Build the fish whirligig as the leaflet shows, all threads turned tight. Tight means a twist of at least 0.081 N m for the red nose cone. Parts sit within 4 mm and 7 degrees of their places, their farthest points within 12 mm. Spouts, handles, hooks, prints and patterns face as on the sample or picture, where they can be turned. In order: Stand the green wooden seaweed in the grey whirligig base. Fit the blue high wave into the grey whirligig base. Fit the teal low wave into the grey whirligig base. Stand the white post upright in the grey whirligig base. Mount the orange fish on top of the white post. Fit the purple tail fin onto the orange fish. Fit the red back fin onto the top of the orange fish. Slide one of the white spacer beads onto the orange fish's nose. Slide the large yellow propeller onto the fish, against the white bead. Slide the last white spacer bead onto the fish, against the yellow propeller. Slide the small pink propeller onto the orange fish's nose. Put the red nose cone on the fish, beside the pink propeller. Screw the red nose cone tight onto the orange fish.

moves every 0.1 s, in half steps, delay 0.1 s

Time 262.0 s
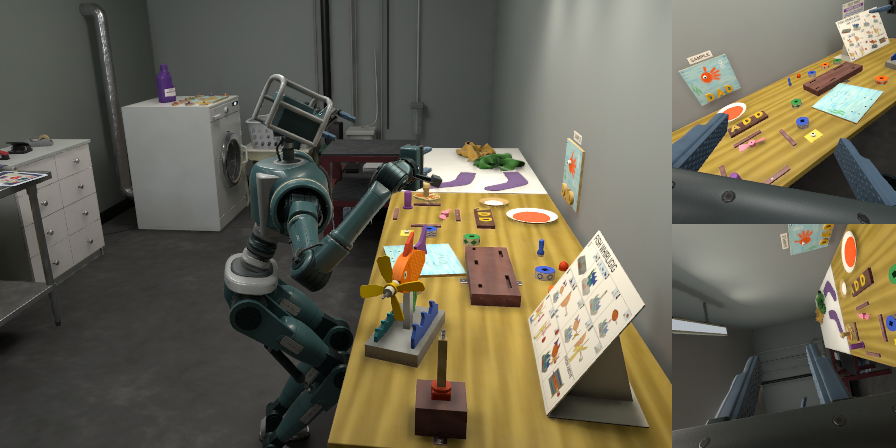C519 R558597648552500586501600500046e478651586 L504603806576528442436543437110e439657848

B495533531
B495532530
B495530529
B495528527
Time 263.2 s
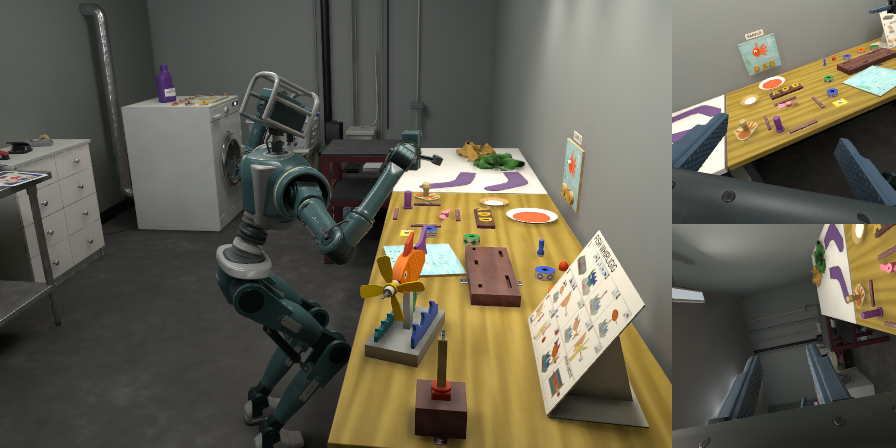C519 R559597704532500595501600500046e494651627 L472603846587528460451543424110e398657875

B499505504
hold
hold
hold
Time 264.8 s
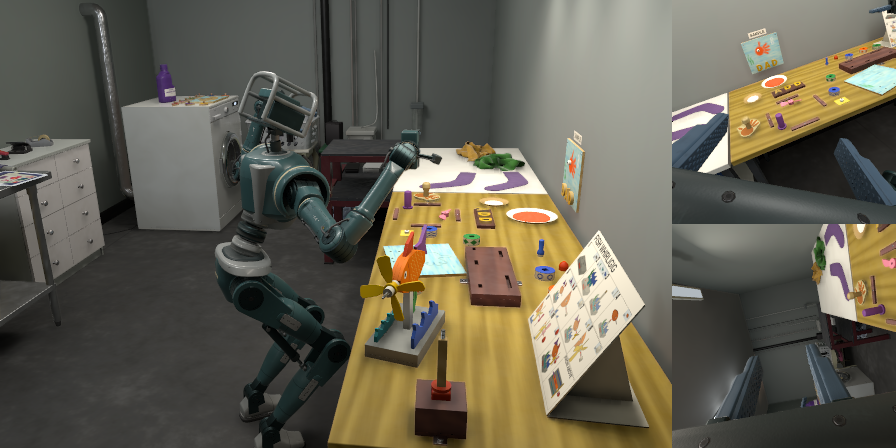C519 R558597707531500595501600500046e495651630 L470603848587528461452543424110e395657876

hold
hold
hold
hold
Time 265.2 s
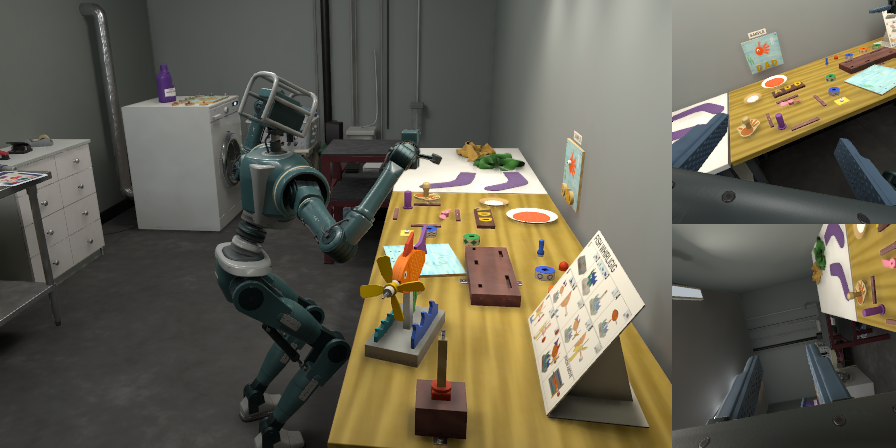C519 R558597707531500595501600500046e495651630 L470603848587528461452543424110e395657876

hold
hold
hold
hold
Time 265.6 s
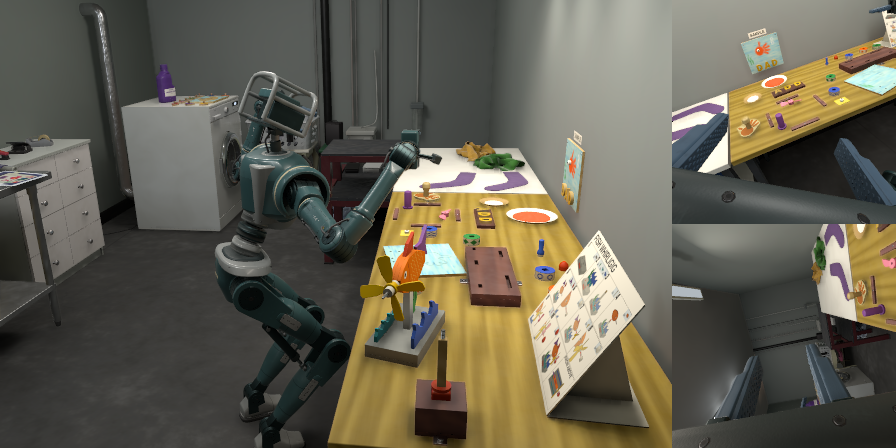C519 R558597707531500595501600500046e495651630 L470603848587528461452543424110e395657876

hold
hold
B500500501
B500502507
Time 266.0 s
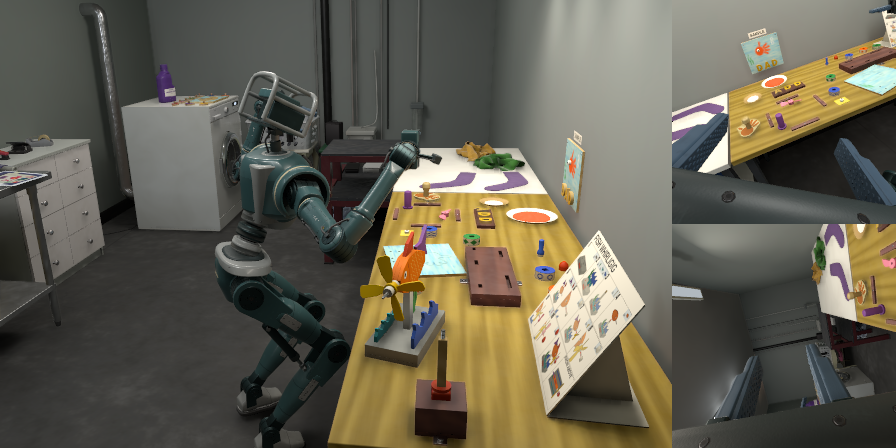C519 R558597707531500595501600500046e495651630 L470603848587528461452543424110e395657876

B500507520
B500513535
B500517547
B500520557
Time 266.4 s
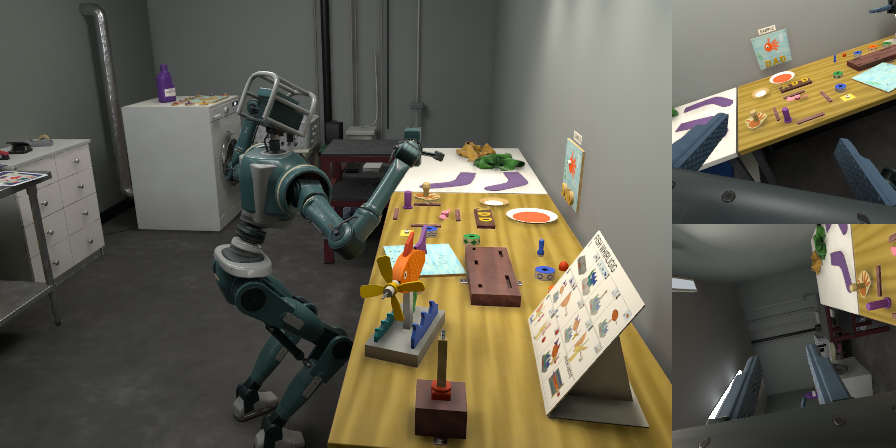C519 R560597720524500597501600500046e501651637 L461603854590528467458543420110e387657876

B500523565
B499525570
B499526573
B499525571
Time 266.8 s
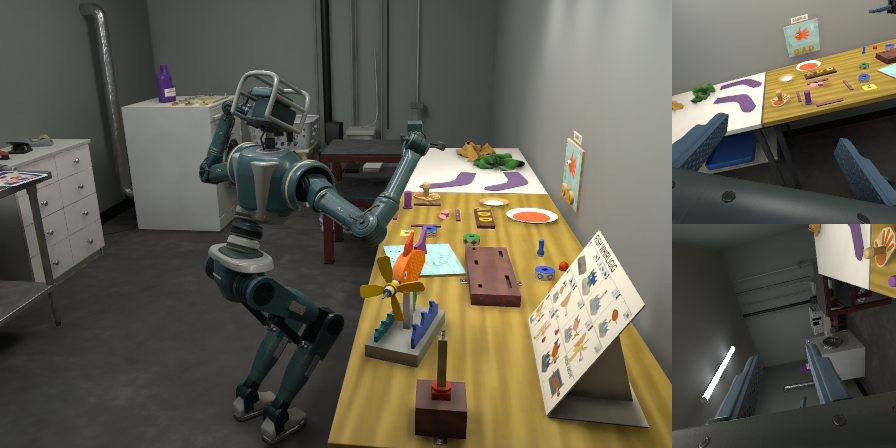C519 R560597755504500600501600500046e518651660 L435603866595528486475543413110e360657873

B499523566
B500521559
B500517550
B500513538
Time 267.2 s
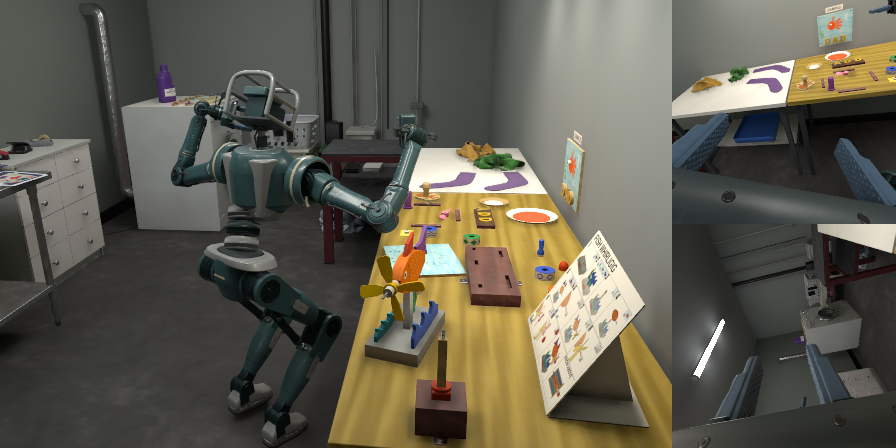C519 R552597788484500599501600500046e530651688 L409603873596528505492543410110e332657865

B500508524
B500504510
hold
hold
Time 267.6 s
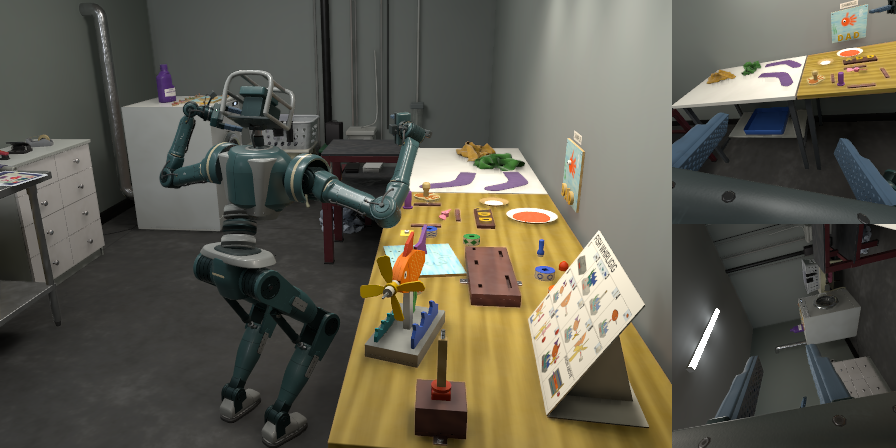C519 R549597798478500598501600501046e533651700 L400603874595528511498543410110e322657859

hold
hold
hold
hold
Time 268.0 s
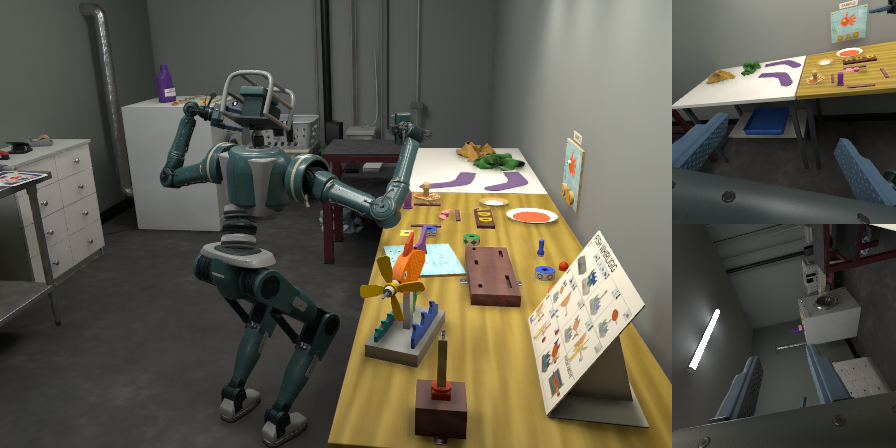C519 R549597798478500598501600501046e533651700 L400603874595528511498543410110e322657860

hold
hold
hold
hold
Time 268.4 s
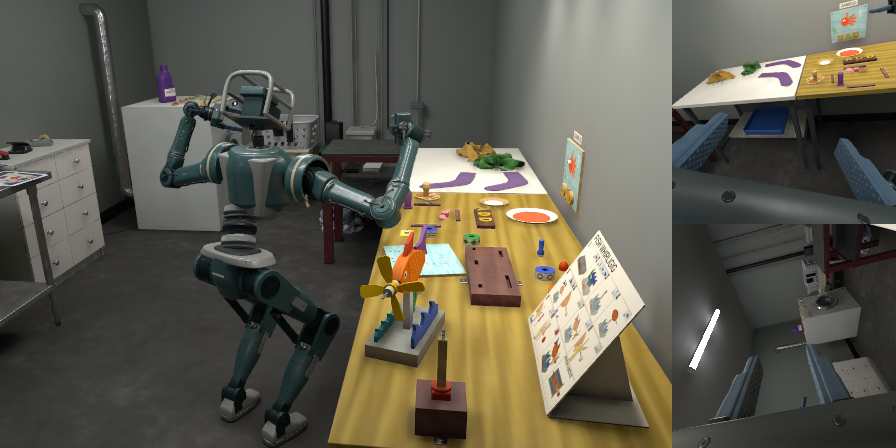C519 R549597798478500598501600501046e533651700 L400603874595528511498543410110e322657860

hold
hold
R503502500499500496500
R507502499497500490500
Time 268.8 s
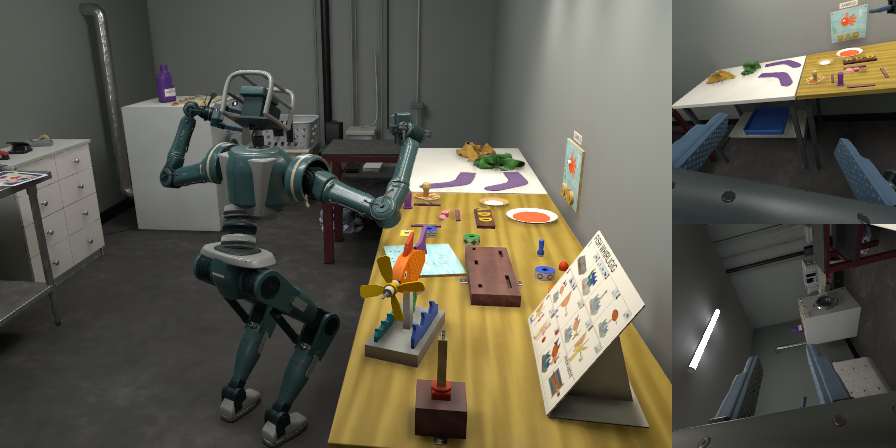C519 R549597798478500598502600501046e533651700 L400603874595528511498543410110e322657860

R513506500493500485500
R517508502491502479500
R523512502490502472500
R527516501487500469500
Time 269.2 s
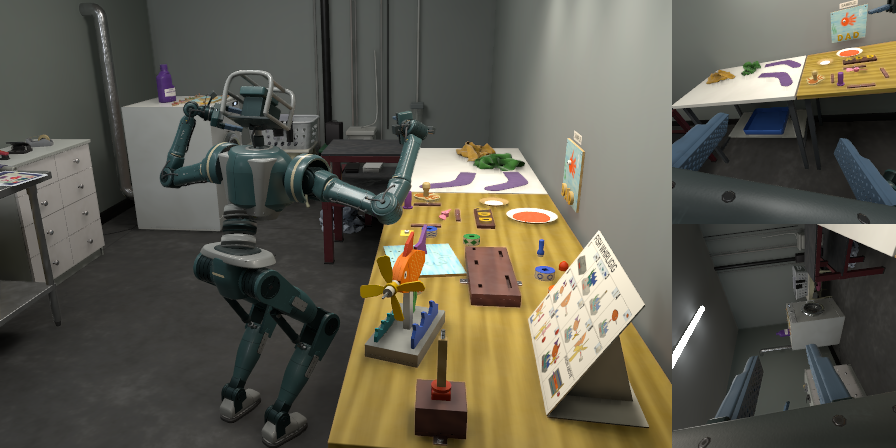C519 R552599798479508597515599495046e534648700 L400603874595528511498543410110e322657860

R533522502485500466500
R535526502485498466500
R537530501486498467500
R537532501486496467500
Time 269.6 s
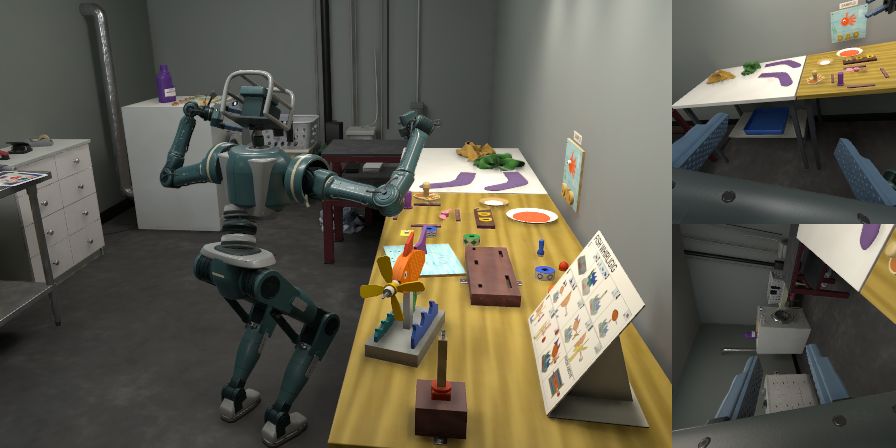C519 R559604798482523596540590485046e536642701 L400603874595528511498543410110e322657860

R538536499485494466500
R541540500485494466500
R543544501483494467500
R543546501485492469500
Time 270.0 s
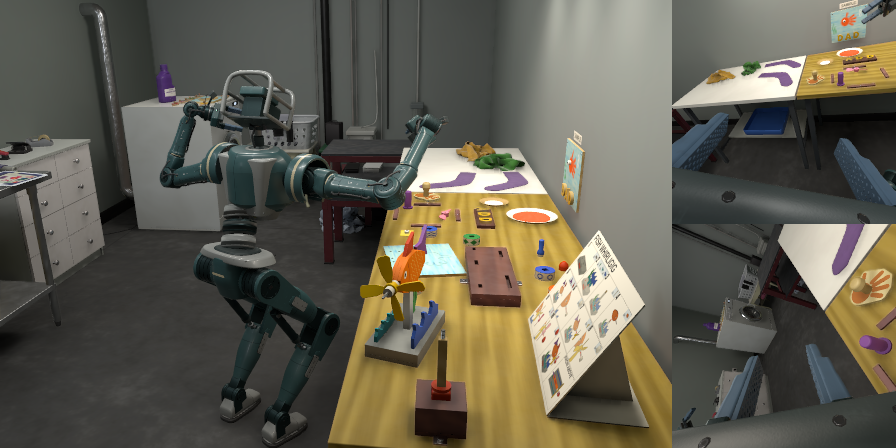C519 R568612798486538591562575478046e537636702 L400603874595528511498543410110e322657860

R541552500485490469500
R541556500483490470500
R541558500483490470500
R541560500483488470500
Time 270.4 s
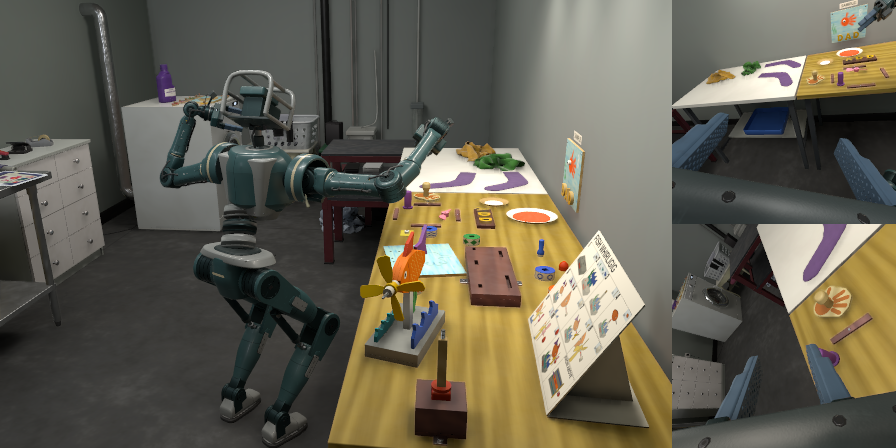C519 R577624798489552585580555476046e538631703 L400603874595528511498543410110e322657860

R540564498483486470500
R540568498481486471500
R538570499481486471500
R537572498483484473500
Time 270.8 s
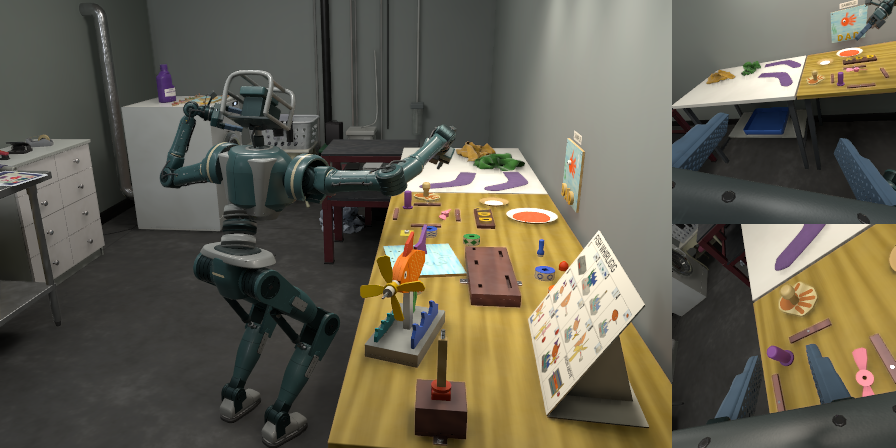C519 R586638798494565576592533479046e539627706 L400603874595528511498543410110e322657860

R534578498481482474500e510492518
R532580497481482474500
R529582497481482477500
R526578497483484480500
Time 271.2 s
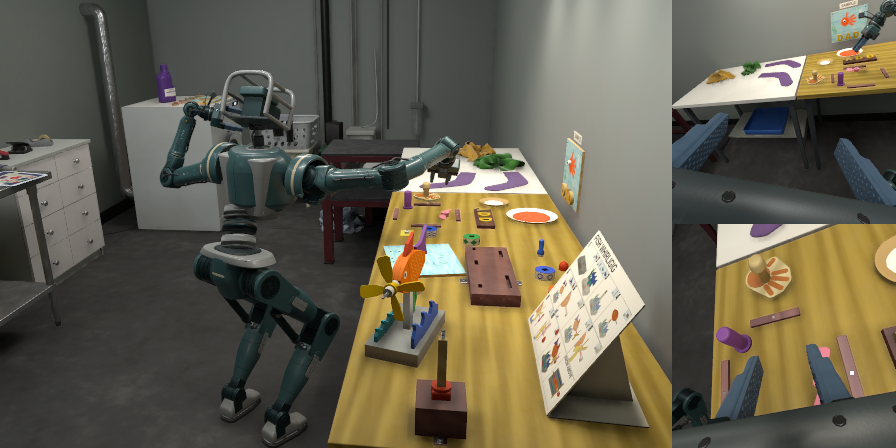C519 R593656798498576565599512490046e541624709 L400603874595528511498543410110e322657860

R519568498487488485500
R513556497490492488500
R507538499
R503524500499498498500
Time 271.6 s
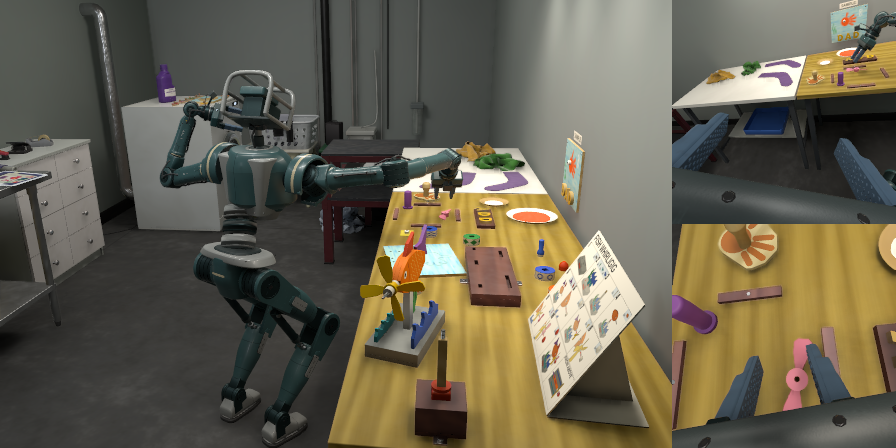C519 R597670797501582558600500498046e542623713 L400603874595528511498543410110e322657860

R500510500
hold
hold
hold
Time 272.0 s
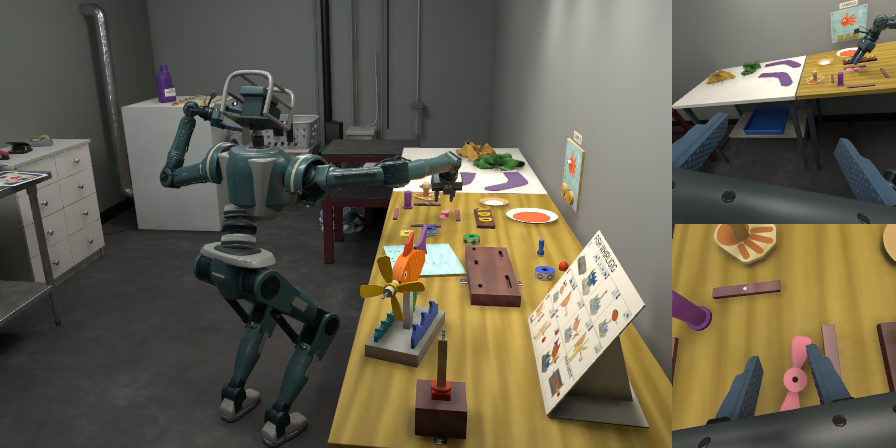C519 R597672797501581558600500498046e543623713 L400603874595528511498543410110e322657860

hold
hold
hold
R500498500
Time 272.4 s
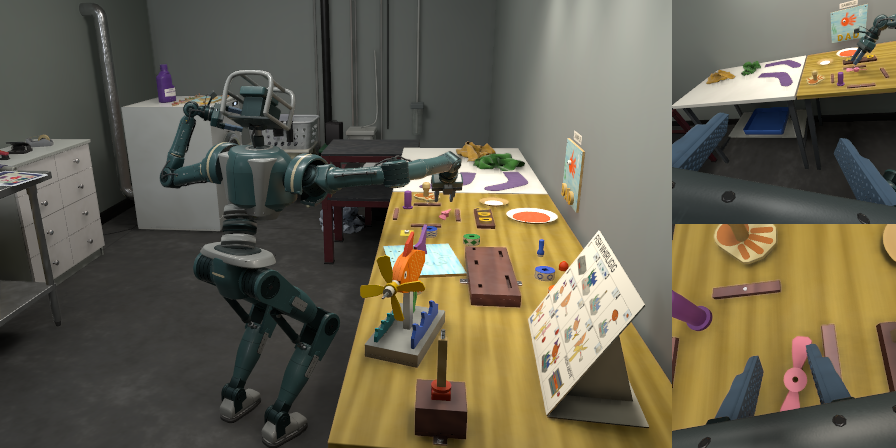C519 R597672797501581558600500498046e543623713 L400603874595528511498543410110e322657860

hold
hold
hold
hold
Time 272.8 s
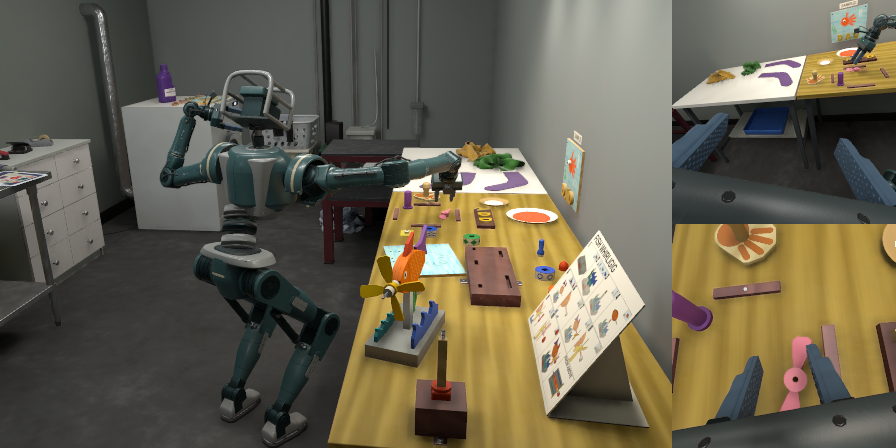C519 R597672797501581558600500498046e543623713 L400603874595528511498543410110e322657860

hold
hold
hold
hold
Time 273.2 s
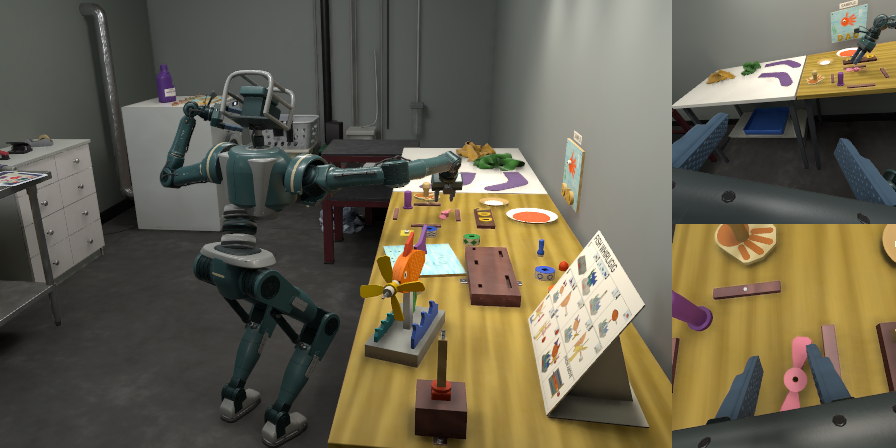C519 R597672797501581558600500498046e543623713 L400603874595528511498543410110e322657860

hold
hold
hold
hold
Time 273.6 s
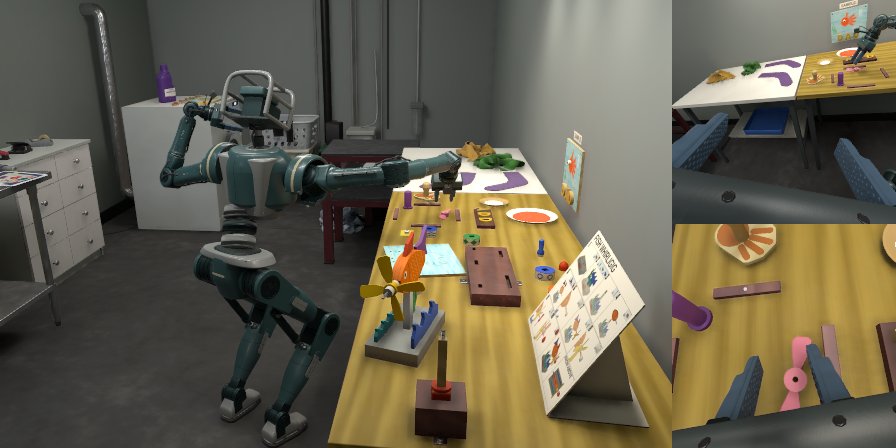C519 R597672797501581558600500498046e543623713 L400603874595528511498543410110e322657860

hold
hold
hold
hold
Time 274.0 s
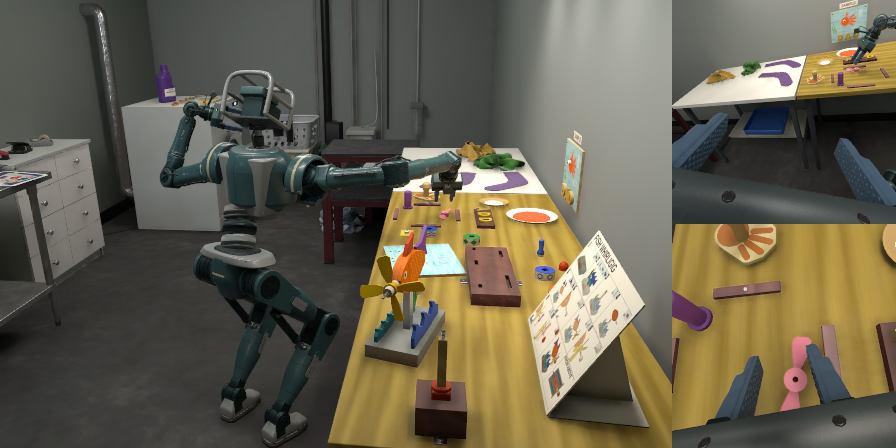C519 R597672797501581558600500498046e543623713 L400603874595528511498543410110e322657860

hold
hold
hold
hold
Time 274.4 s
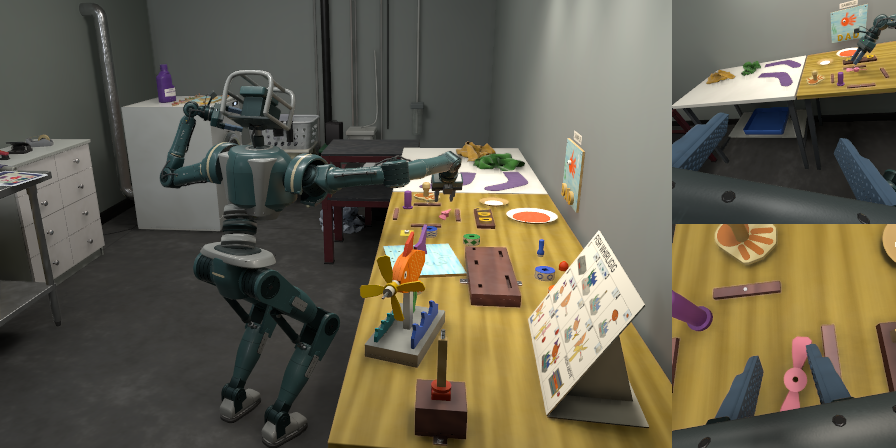C519 R597672797501581558600500498046e543623713 L400603874595528511498543410110e322657860

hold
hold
R501504494499502498500
R503508487
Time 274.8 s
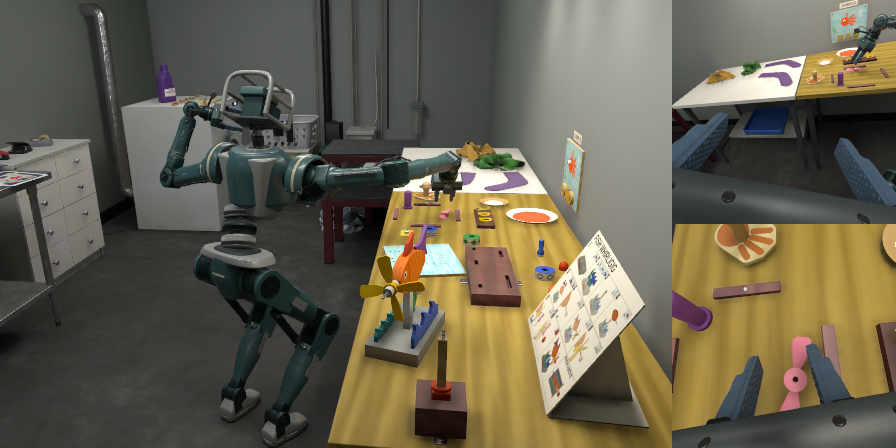C519 R597672797501582558600500498046e543623713 L400603874595528511498543410110e322657860

R503518485500502500500
R503528485500504500500
R501536489
R501538492499502498500
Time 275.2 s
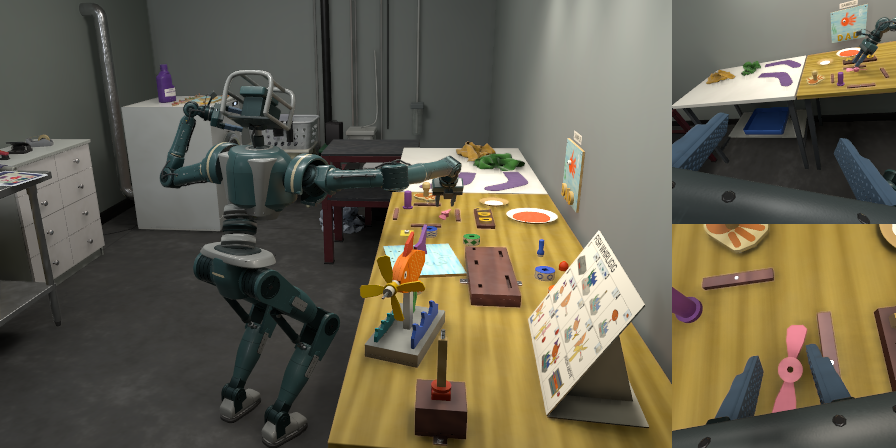C519 R598676794503582558600500496046e542626711 L400603874595528511498543410110e322657860

R502536496
R502528499
R500518500
R500510500
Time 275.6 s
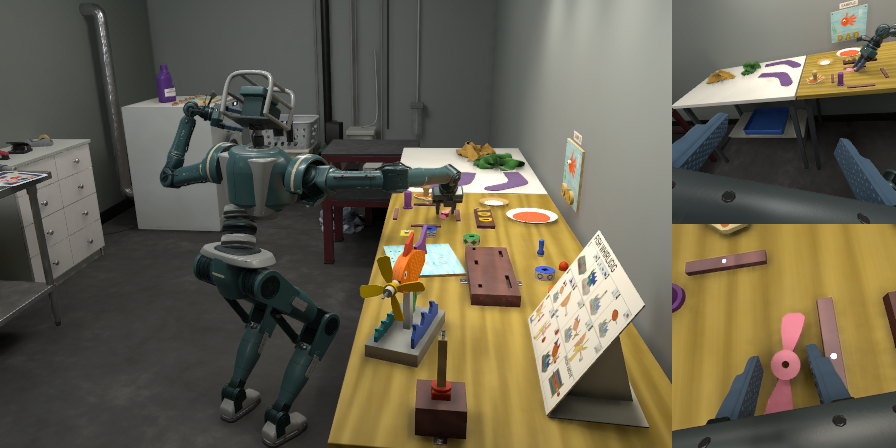C519 R598684793504582557600499495046e542627711 L400603874595528511498543410110e322657860

hold
hold
hold
hold
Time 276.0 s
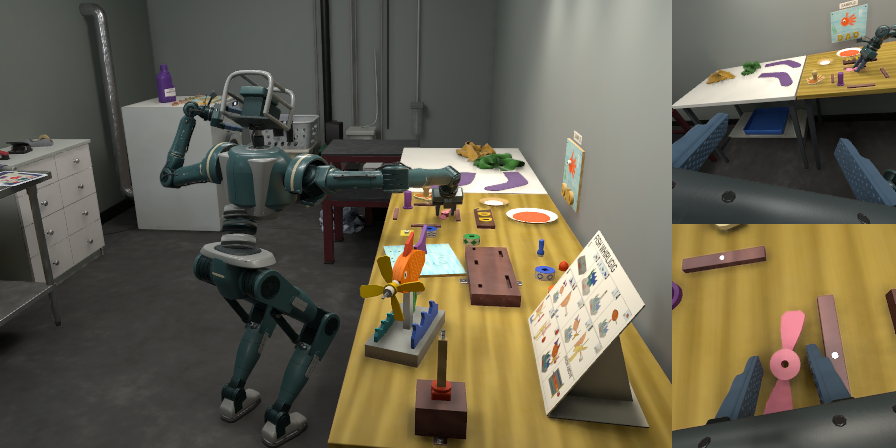C519 R598684793504582557600499495046e542627711 L400603874595528511498543410110e322657860

hold
hold
hold
hold
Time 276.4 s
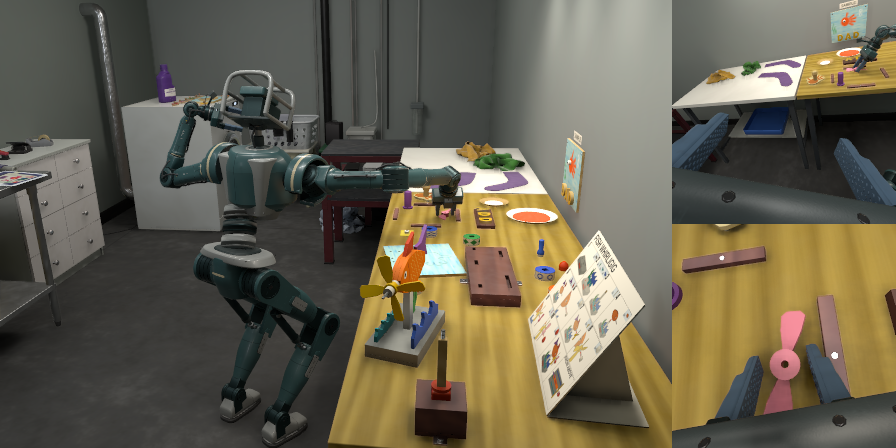C519 R598684793504582557600499495046e542627711 L400603874595528511498543410110e322657860

hold
hold
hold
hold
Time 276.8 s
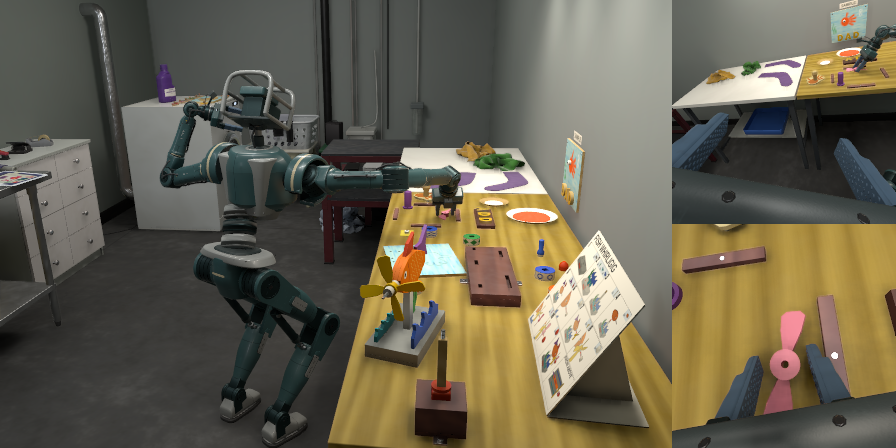C519 R598684793504582557600499495046e542627711 L400603874595528511498543410110e322657860

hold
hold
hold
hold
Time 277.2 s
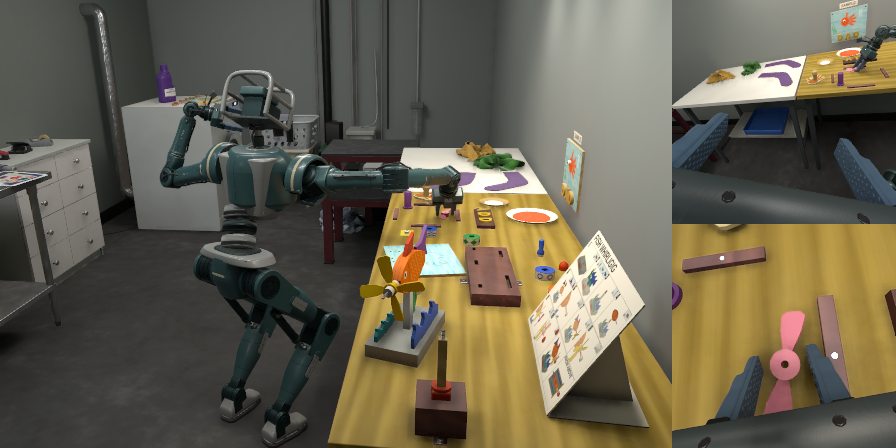C519 R598684793504582557600499495046e542627711 L400603874595528511498543410110e322657860

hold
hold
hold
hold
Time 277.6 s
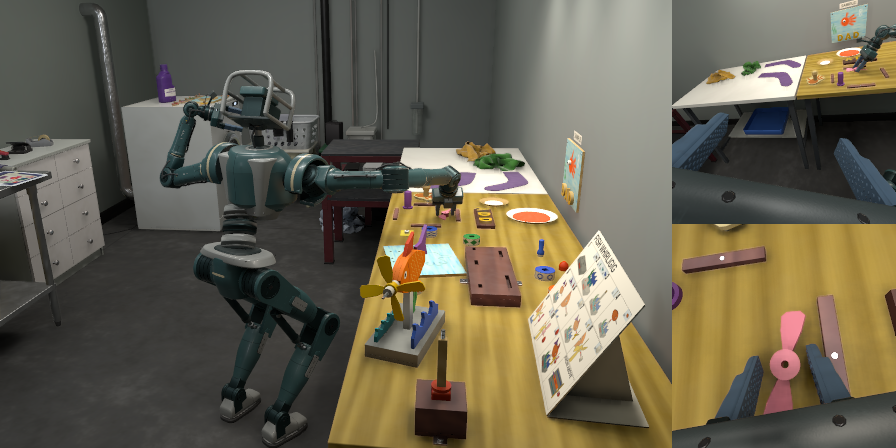C519 R598684793504582557600499495046e542627711 L400603874595528511498543410110e322657860

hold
R500500500500500500460
R500500500500500500460
R500500500500500500460
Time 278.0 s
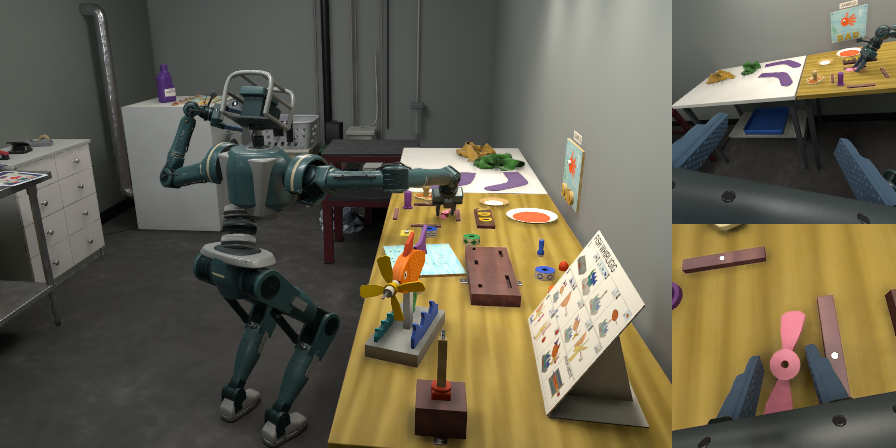C519 R598684793504582557600499495040e542627711 L400603874595528511498543410110e322657860

R500500500500500500465
hold
hold
hold
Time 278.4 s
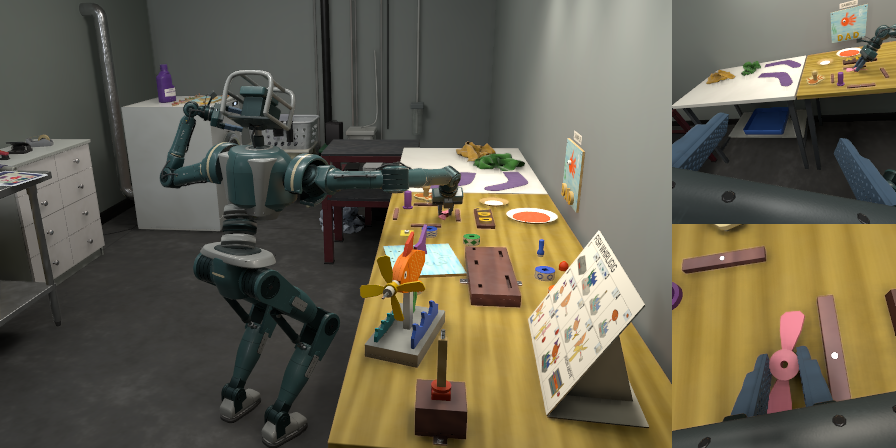C519 R598684793504582557600499495027e542627711 L400603874595528511498543410110e322657860

R500494500
R500484500501500502500
R497468500504502505500
R496452501504506507500
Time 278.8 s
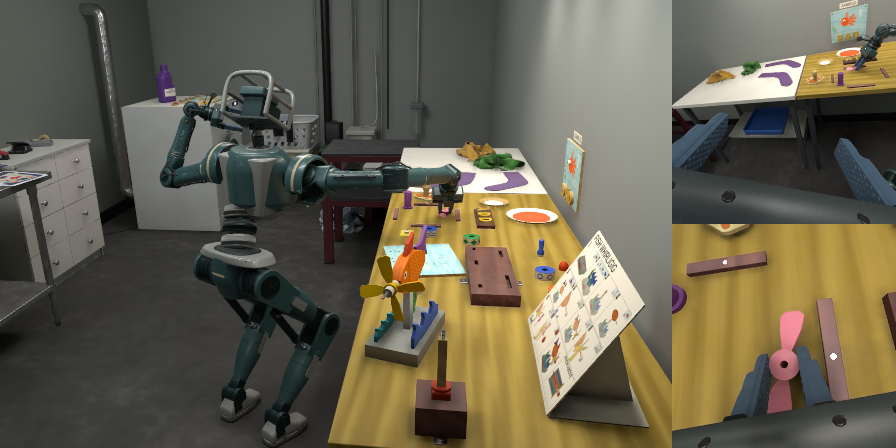C519 R598682793503582558600500495027e542627711 L400603874595528511498543410110e322657860

R494432502506512513500
R494416505511516520500
R494406505513520523500
R491402505515522524500
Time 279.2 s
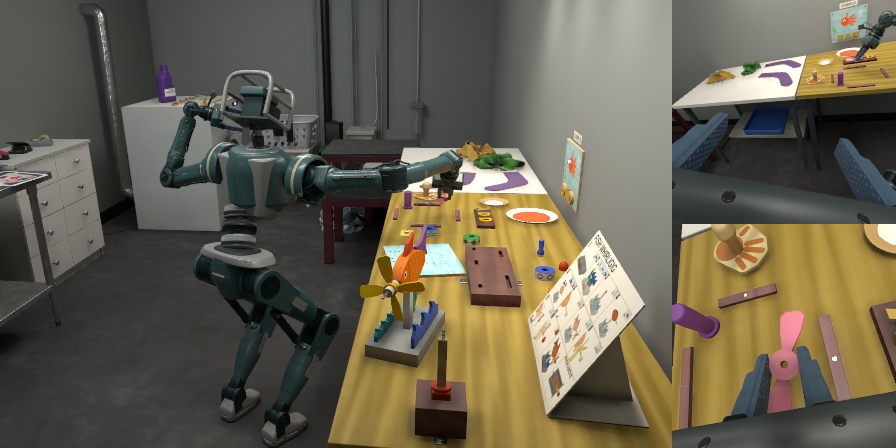C519 R597666794500578563598512485027e541626709 L400603874595528511498543410110e322657860

R491398505516522526500e500494500
R492398506516522526500e500488503
R492400506514522527500
R492398506516522526500
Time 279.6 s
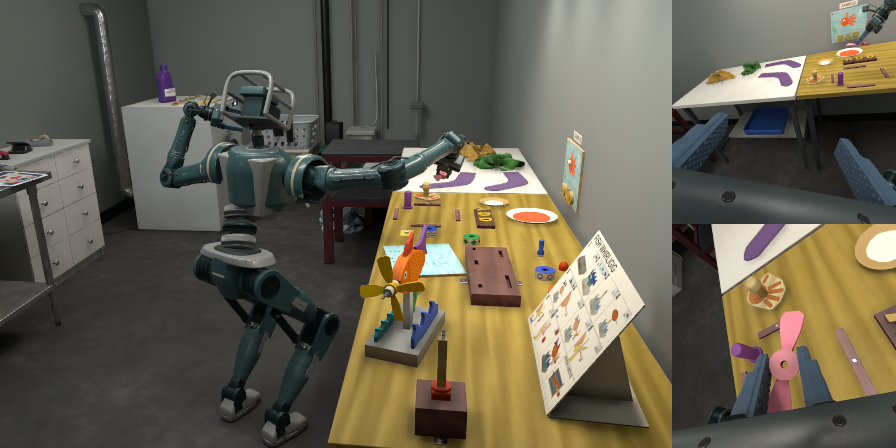C519 R595643795497570571590533471027e540624709 L400603874595528511498543410110e322657860

R494400505516522526500
R494400505516522526500
R494398505515522524500
R494400505515522524500
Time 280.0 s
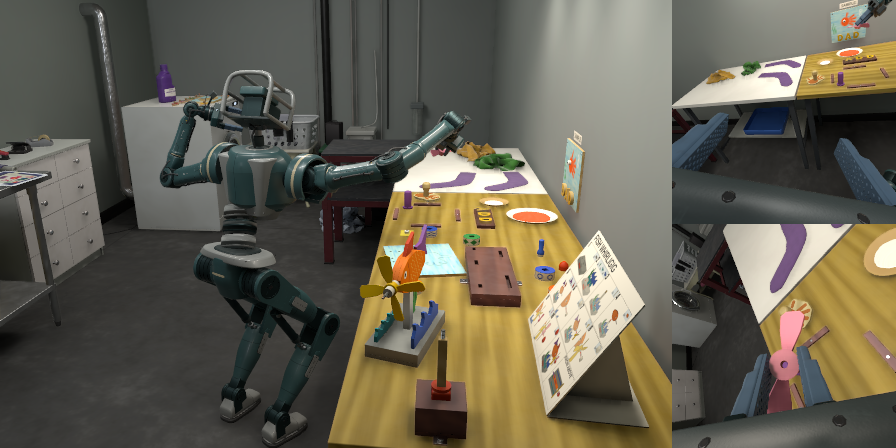C519 R594621796497560580575554462027e540617710 L400603874595528511498543410110e322657860

R495412504513520523500
R497426503512516518500
R497446503509512514500
R498466501505508509500
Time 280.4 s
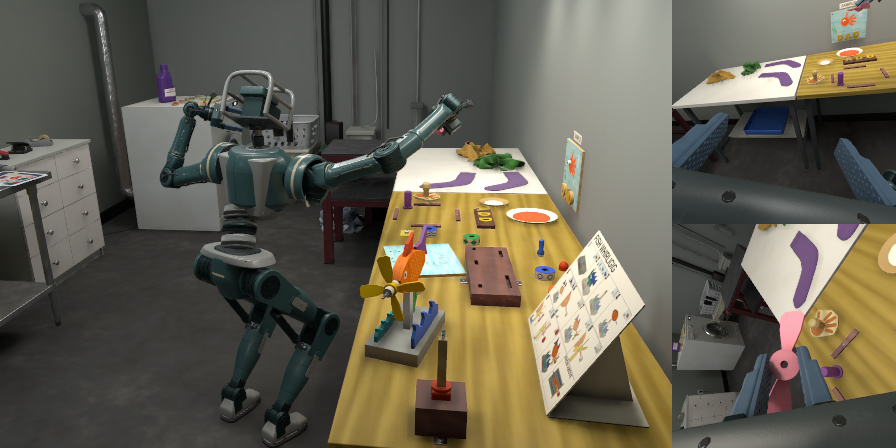C519 R593602797500552585560568458027e538610712 L400603874595528511498543410110e322657860

R500486500
R500496500
hold
hold
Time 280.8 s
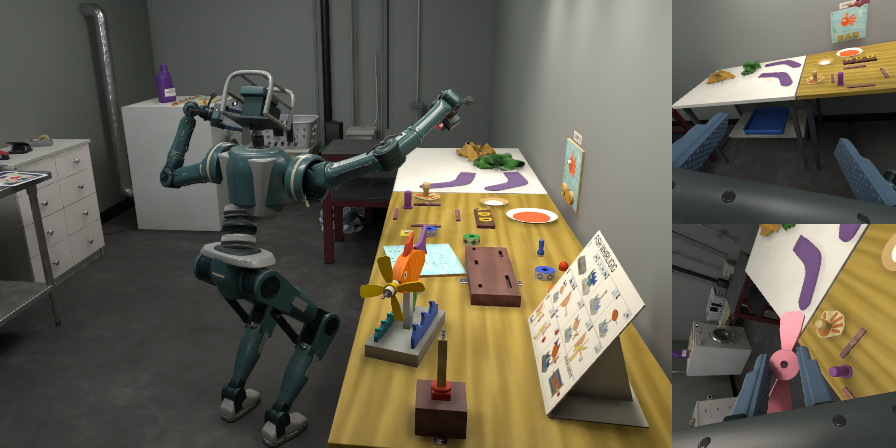C519 R592599797500551586557570458027e538608713 L400603874595528511498543410110e322657860

hold
hold
hold
B500499499
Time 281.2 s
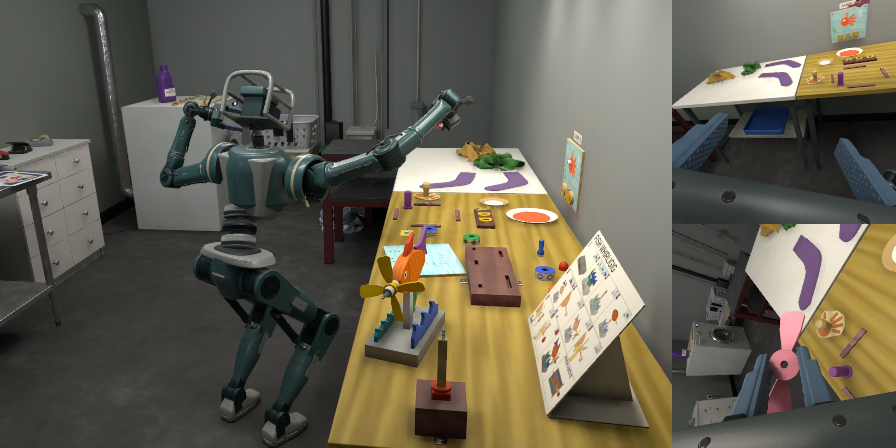C519 R592599797500551586557570458027e538608713 L400603874595528511498543410110e322657860

B499498497
B497495494
B495492490
B493489486
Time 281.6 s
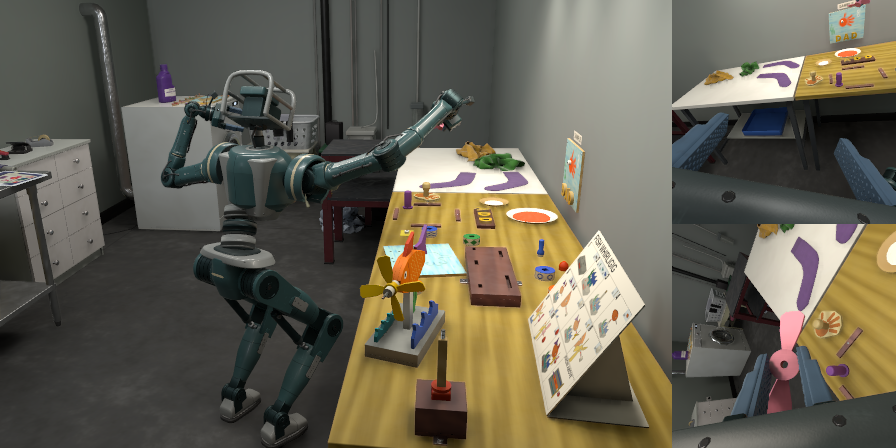C519 R593599793502551586557570457027e538608711 L402603873595528510496543410110e323657859

B492487483
B491484480
B489481476
B487479473
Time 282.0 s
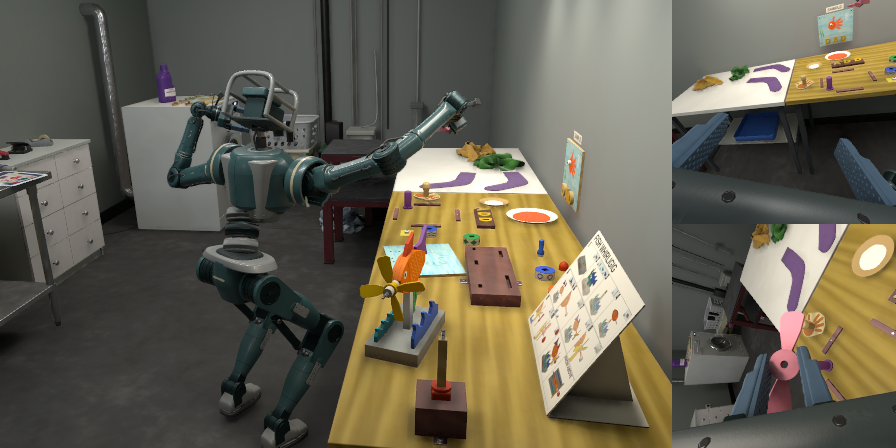C519 R597599777506551586554570454027e536608699 L410603867596528504491543410110e330657858

B485477470
B484475467
B483473465
B482470462
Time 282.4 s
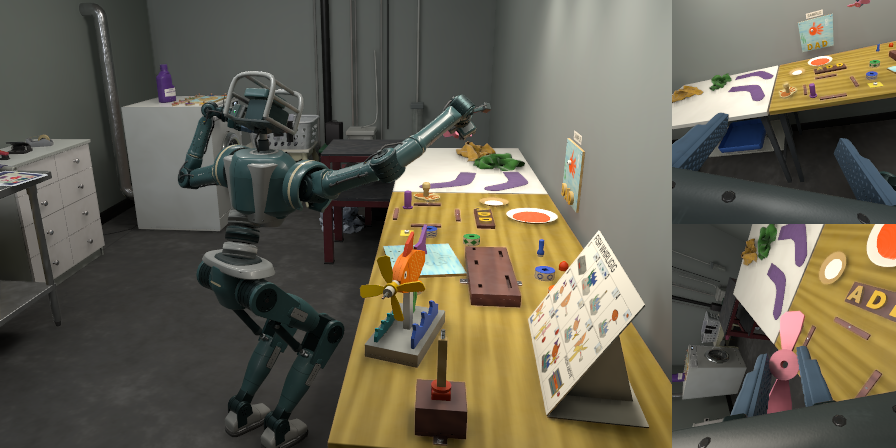C519 R600599748515551585550570449027e533608677 L423603855596528495483543412110e342657855

B481469460
B479467457
B478466456
B478465455
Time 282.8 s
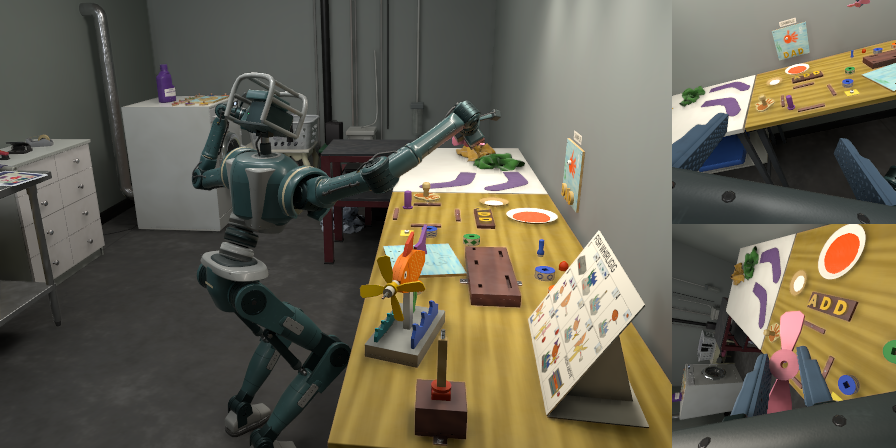C519 R600599709525551582543570443027e525608648 L439603838594528483472543414110e357657849

B477465453
B477464452
B476463451
B476462451
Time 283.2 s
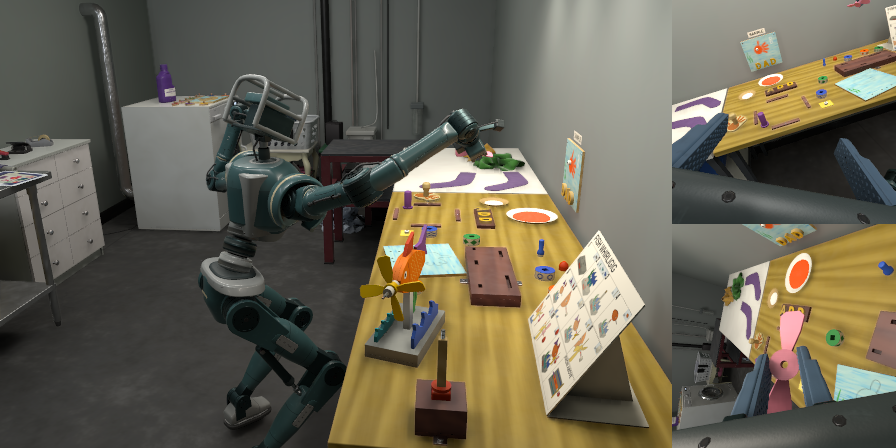C519 R595599666537551578534570438027e512608617 L454603817591528469459543420110e374657839

B476462451
B476462451
B476462451
B476463452
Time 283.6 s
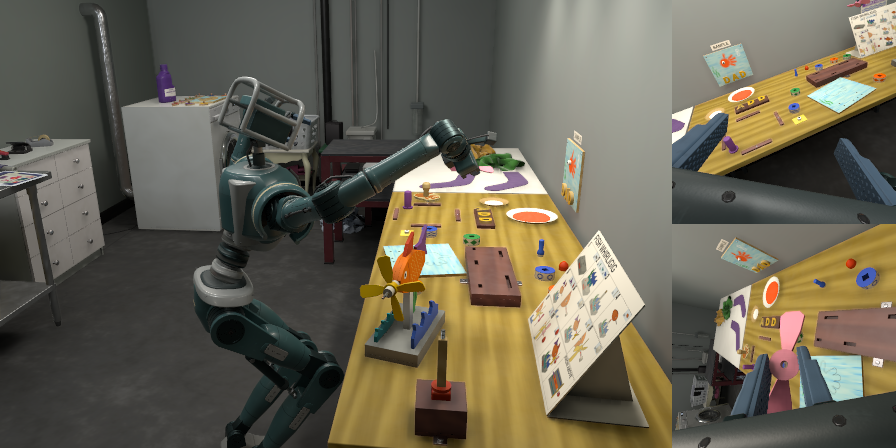C519 R582599621548551571524570433027e492608586 L466603792585528456448543427110e391657826

B476464452
B477465453
B478465455
B479466457
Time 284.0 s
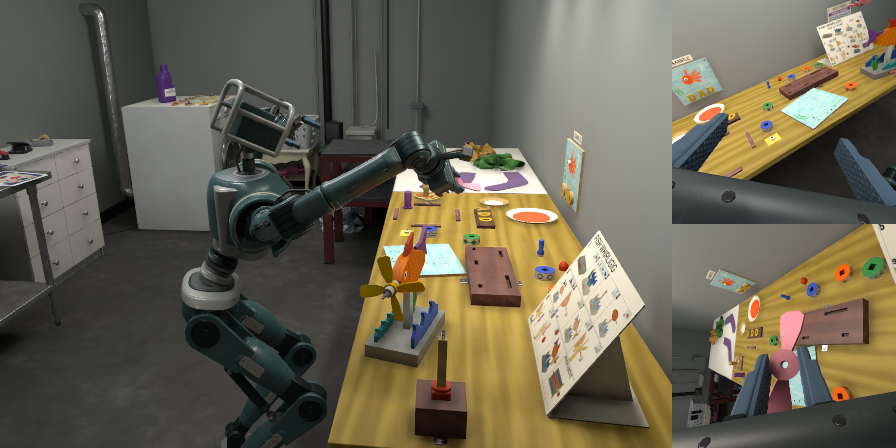C519 R564599581558551563514570430027e469608559 L474603767578528444437543435110e405657812

B481468459
B481470461
B482472463
B483474465
